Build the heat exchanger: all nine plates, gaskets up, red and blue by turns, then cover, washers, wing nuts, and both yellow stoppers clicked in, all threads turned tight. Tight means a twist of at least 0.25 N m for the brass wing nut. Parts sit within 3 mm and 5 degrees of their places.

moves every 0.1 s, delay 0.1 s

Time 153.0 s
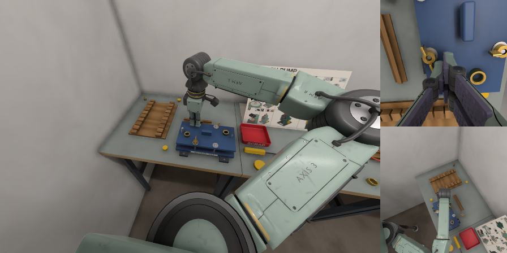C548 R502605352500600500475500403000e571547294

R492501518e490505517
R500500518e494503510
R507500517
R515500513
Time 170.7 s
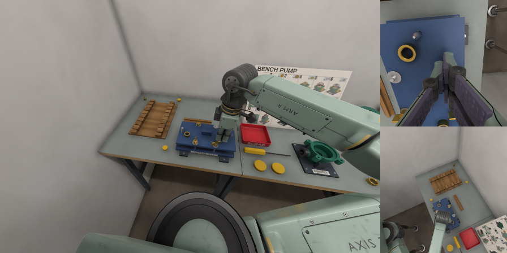C548 R532605327500600500475500403000e586550254

R498501482
R491500483e501502492
R483500487
R478500494
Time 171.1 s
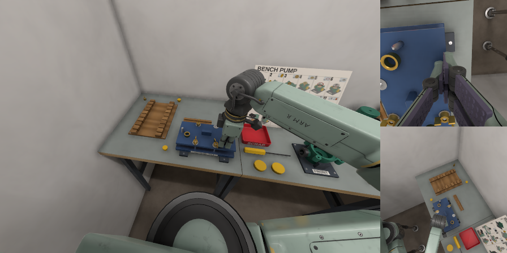C548 R531605320500600500475500403000e586551249

R475500500
R475500504
R477500510
R481500515
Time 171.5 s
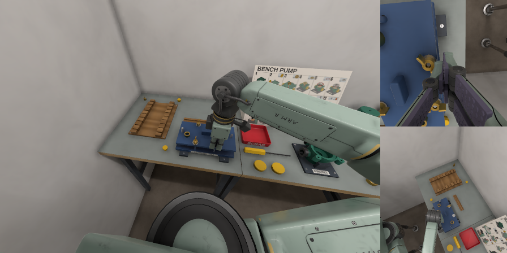C548 R520605320500600500475500403000e584546259

R488500518
R495500519
R504500517
R511500515
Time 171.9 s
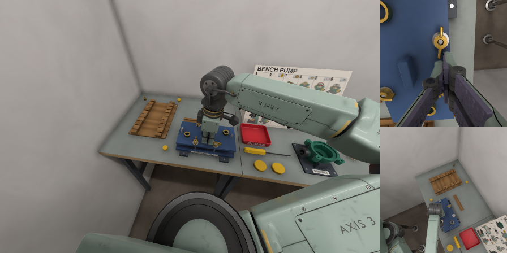C548 R516605328500600499475499403000e582545267

R518501511e505509496
R523500507
R525500500
R526500494
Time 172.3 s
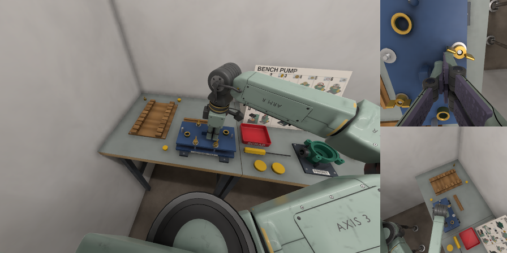C548 R523605332500600500475499403000e583547265

R522500488
R517500484
R511500482
R504500481
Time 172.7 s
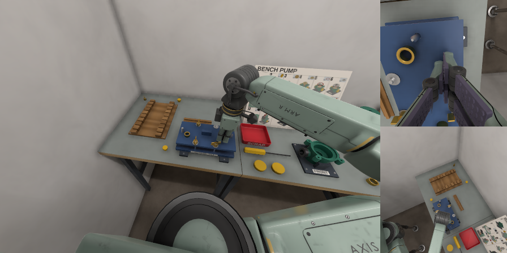C548 R533605326500600500475500403000e586550252

R495501482
R487501485
R481500490
R477500496e498495513
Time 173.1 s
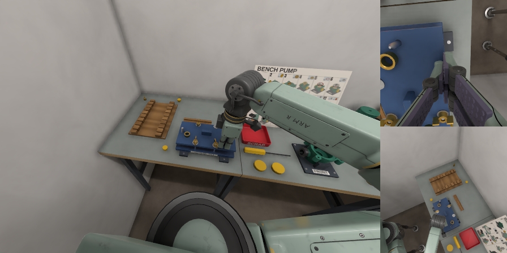C548 R530605319500600500475500403000e586549249

R474500502e497495521
R475500508
R479500513
R484500516
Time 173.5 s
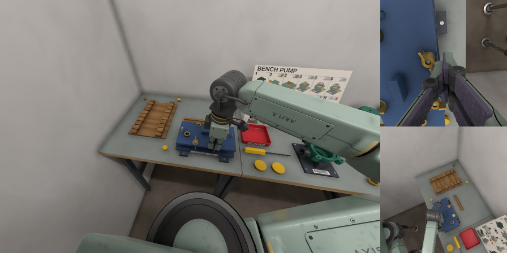C548 R520605320500600500475500403000e584546257

R491500518
R499500518
R508500516
R513500514
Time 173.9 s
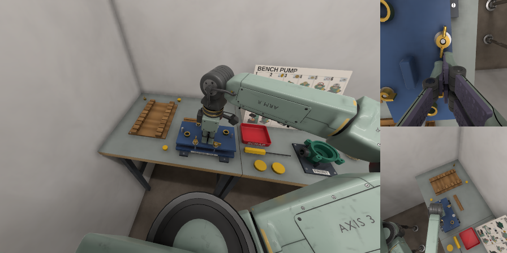C548 R516605328500600499475499403000e582544266

R510500509
hold
hold
hold
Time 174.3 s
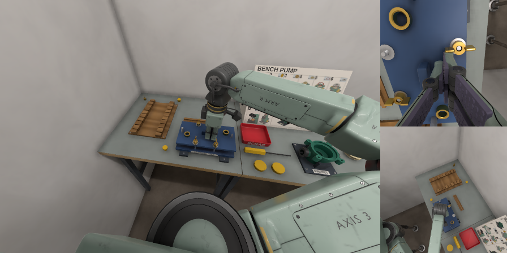C548 R520605331500600500475500403000e582545266

R500492500
R500483500
R500479500
R500482499
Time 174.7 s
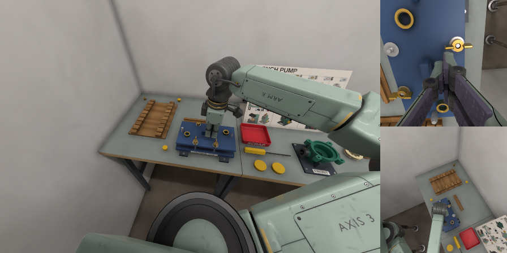C548 R520600331500600500475500403000e582543266

R500489500e500499500
hold
R500500500
hold
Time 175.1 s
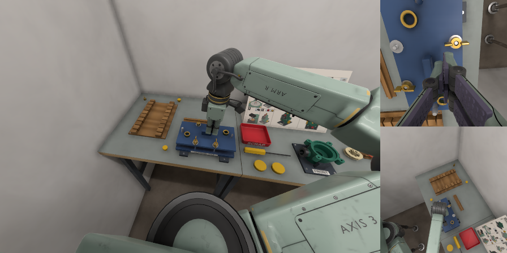C548 R520597331500600500475500403000e581542265

hold
B502505500
B505512500
B508521500
B511528500
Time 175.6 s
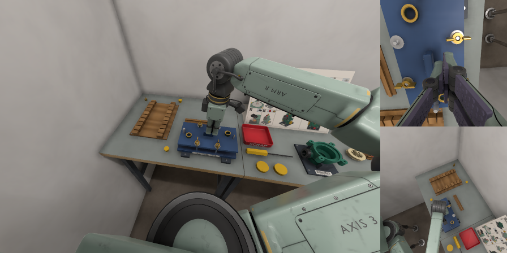C548 R520597331500600500475500403000e581542265

B513533500
B515536500
B515538500
B514536500
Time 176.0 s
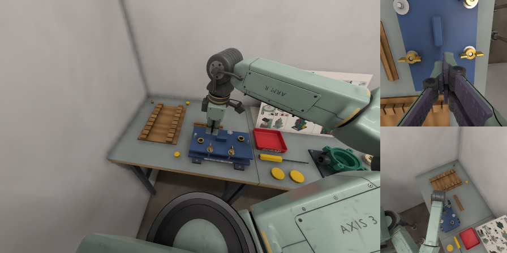C548 R520597331500600500475500403000e581542265

B513532500
B511526500
B507519500
B504510500
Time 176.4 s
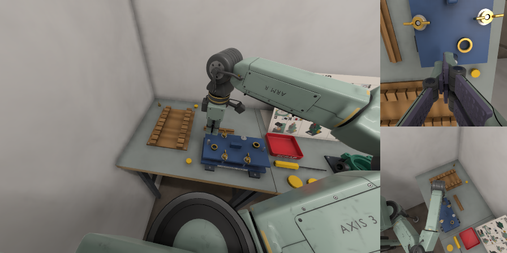C548 R520597331500600499475500403000e581542265

hold
hold
hold
hold
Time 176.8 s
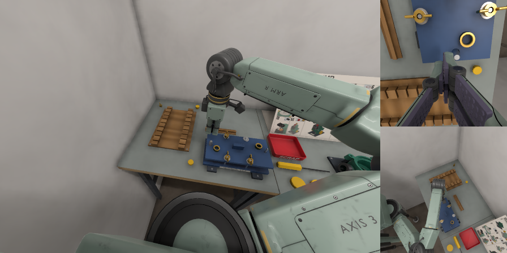C548 R520597331500600500475500403000e581542266

hold
hold
R498500503500493500510
R494501507500485500500
R489502513500472500500
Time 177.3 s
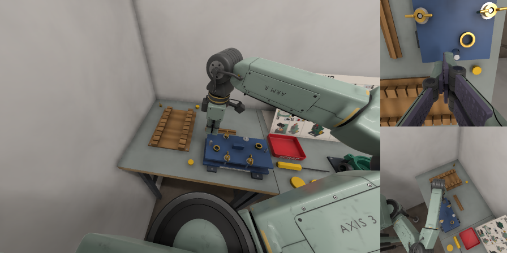C548 R519597332500600500482500402000e581544268

R484502519500460500518
R481502522500453500500
R480502524500449500511e492521540
R480502524500447500500e489522540
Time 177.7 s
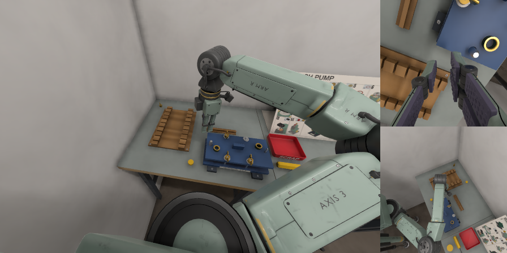C548 R513597339500600499533499405020e579548279

R480503524501448500500
R480504524501447500500e485504528
R479505524500446500500e483501527
R479506524500447500500e483508528
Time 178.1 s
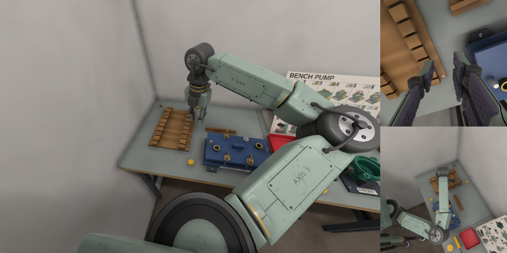C548 R504599350500600500590500457027e574555295

R479507525501447501500e482503524
R480506525501447501500e482500521
R480505524501447500500
R480506523500447500500
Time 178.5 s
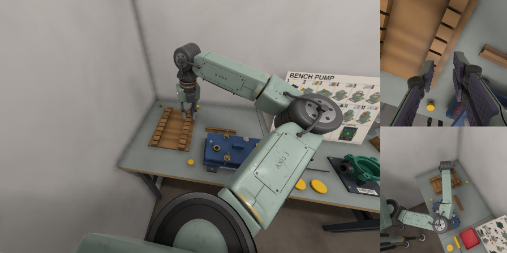C548 R495601361500600500594500535027e565556306

R480507524500447500500e480501519
R480507524501448500500e479497517
R480505524501447501500
R480506525501446501500
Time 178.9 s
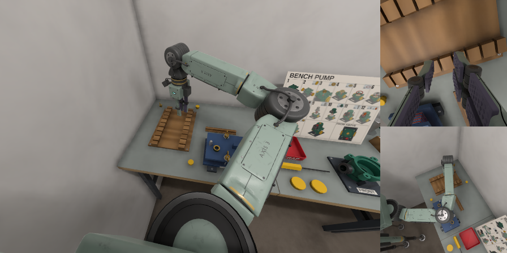C548 R486604371500600499541500591027e556558316

R480507525501446500500
R479506524501447500500
R479506525501446500500
R480506524501447500500
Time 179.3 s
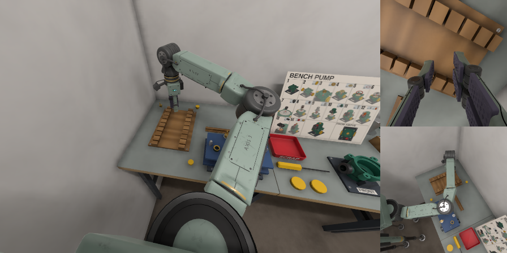C548 R476607383500600499453500588027e542564327

R480506524500447500500
R479506525500446500500
R480506524501447500500
R479506525501447500500
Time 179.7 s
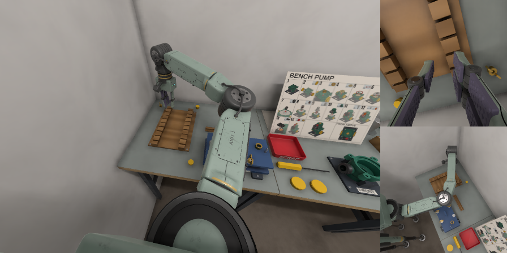C548 R468610394500600499404501528027e529566333

R477507527501449500500
R473508532501460501500
R471509535501472501500
R477512528501485500500
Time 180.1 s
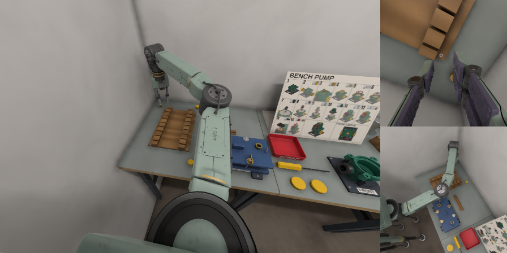C548 R457613406500600499407499463027e508567337

R486513518
R494511509
R498507503
R499504501
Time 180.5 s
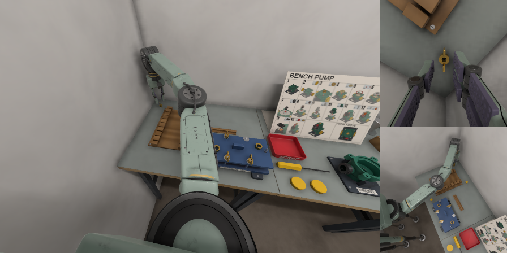C548 R452618413500600499410500455027e499569338

hold
hold
hold
R501507500
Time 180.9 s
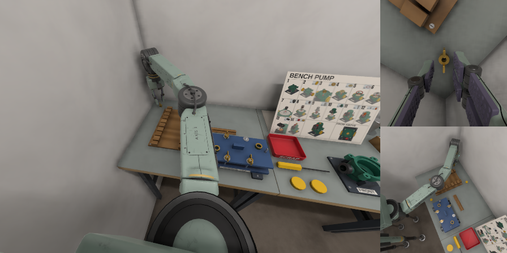C548 R451619413500600500410500456027e499570338

R500514500
R500518501500501500500
R500516500
R500510500
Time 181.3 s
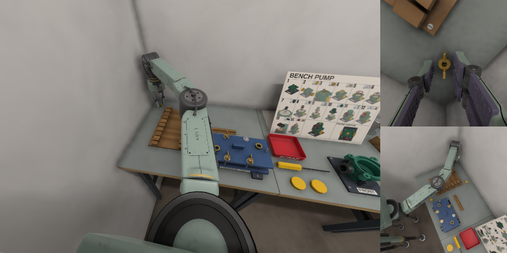C548 R451625413500600500410500456027e500572338

hold
R500500500
R500500500500500500481
hold
hold
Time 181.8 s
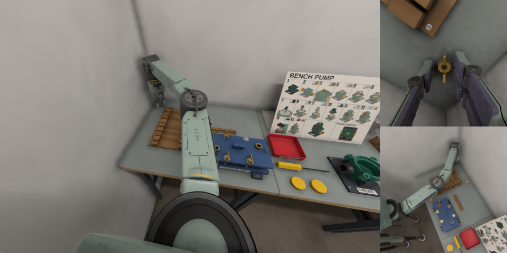C548 R451626413500600500410500456026e501573338

hold
hold
hold
hold
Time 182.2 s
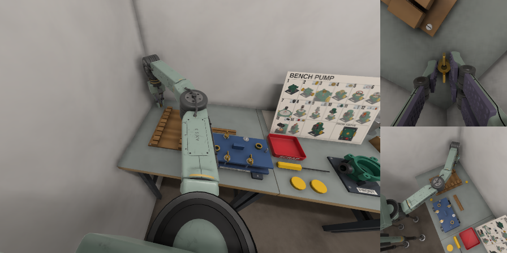C548 R451626413500600500410500456016e501573338

hold
hold
hold
R500493500
R501483499
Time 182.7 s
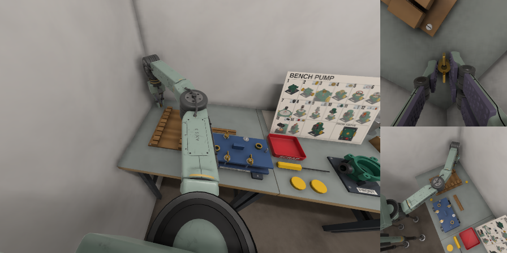C548 R451625413500600500410500456015e500573338

R504472497
R511467493500501500500
R525473482500504500500
R538482472500508500500
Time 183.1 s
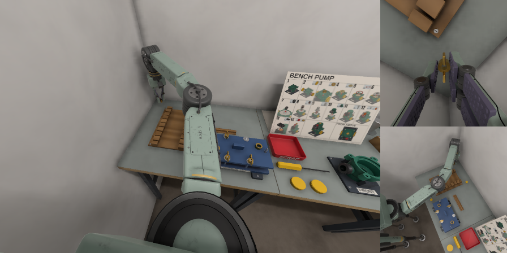C548 R457613409500600501409501459015e509567337

R546488467499516501500
R548490466499524501500
R548490465499529500500
R549490464499532500500e555486472
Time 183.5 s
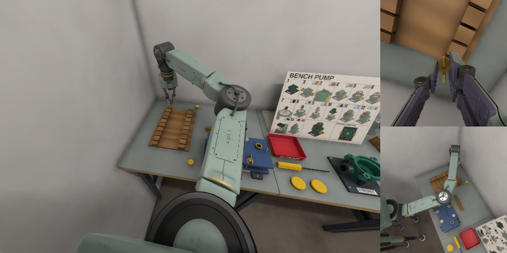C548 R477608395500600502401500490015e538565329

R548490464498532500500e549483469
R548491465498532500500e546489467
R548491465499533500500
R548490465499533500500
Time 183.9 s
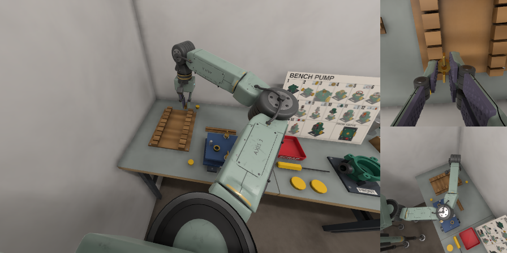C548 R498604379500600501407500537015e559559314

R549490465499533500500
R548490465499533501500
R548490465499533501500
R548490466499532500500
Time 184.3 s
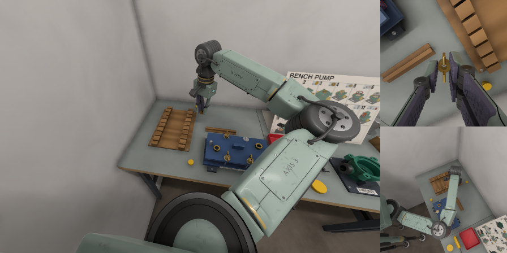C548 R516600366500600501431499572015e571557300

R549492465499533500500
R548493465499533500500
R550494464499534500500
R548495465499533500500
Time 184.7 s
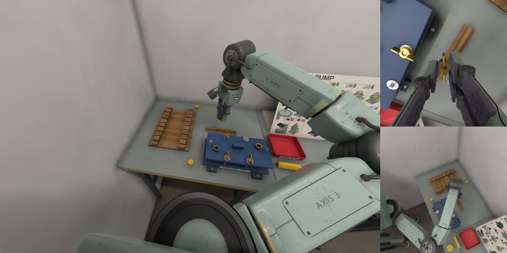C548 R539597349500600501479499598015e584553272

R547496467499532500500
R542497470499528500500
R530498479500520500500
R519498487500513500500
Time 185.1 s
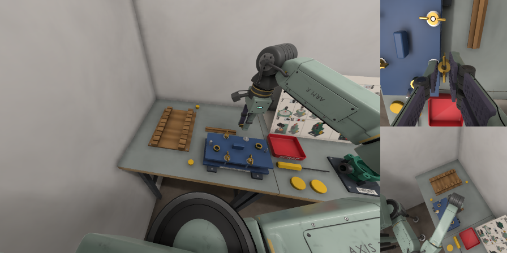C548 R557595336500600500520500598015e587552253

R509499494
R503500498
R501500500500500499500
hold
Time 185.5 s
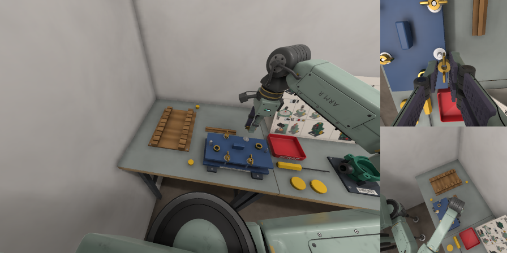C548 R559595334500600500525500597015e587552250

R499501500500500500500
R499507497
R499514495
R500521495
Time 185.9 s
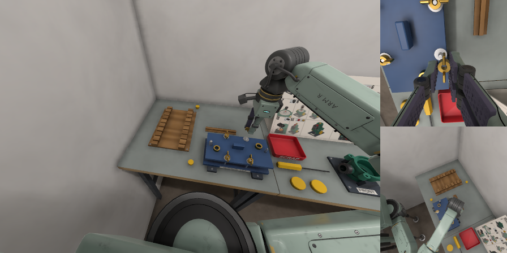C548 R559598333500600500525500597015e587554249

R500524496
R500518498
R500510500
R500504500
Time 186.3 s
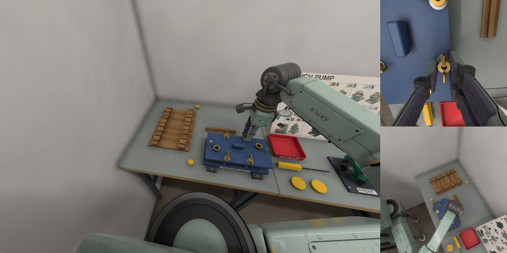C548 R559605332500600500525500597015e588557248

R501503500500504500500
R501502500500522500500
R500502500500542500500
R500502500500551500500
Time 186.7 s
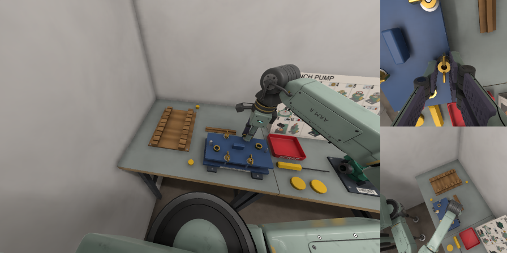C548 R559606332500600500545500589015e588556248

R500502500500553500500
R500502500500553500500
R500502500499553500500e498494500
R500502500499554500500e500500501
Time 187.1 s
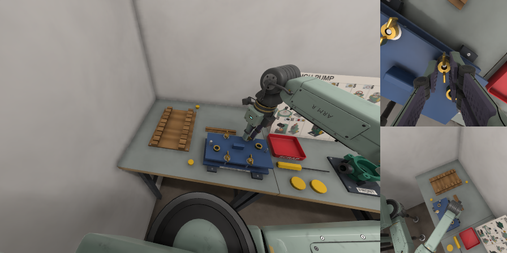C548 R559606332500600500598500522015e586549246

R500502500499553500500e502505501
R500502500500554500500
R500502500500553500500e501502500
R500502500499554500500e501502501
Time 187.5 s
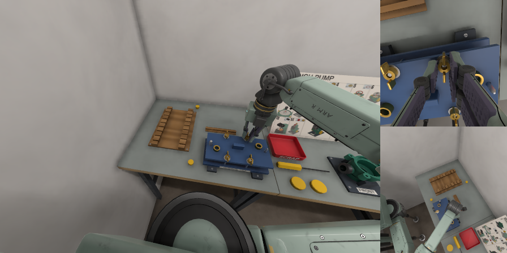C548 R558606332500600500589500455015e586549246

R500502500499553500500e501502501
R500502500500553500500e500500500
R500502500500553500500e499497499
R500502500500553500500e500501501
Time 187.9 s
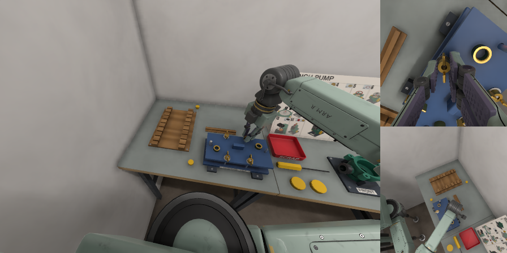C548 R558606333500600500523500403015e586549246

R500502500500551500510
R500502500500532500508
hold
R500500500500502500500
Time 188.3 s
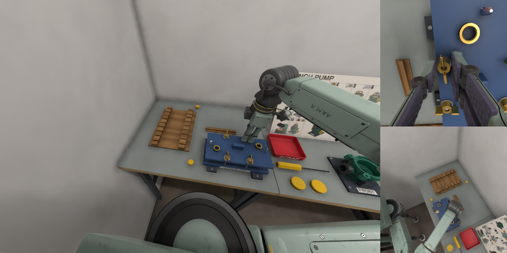C548 R558607333500600500475500403023e585547246

R500498500
R500492500
R500486499500500500487
R499487494
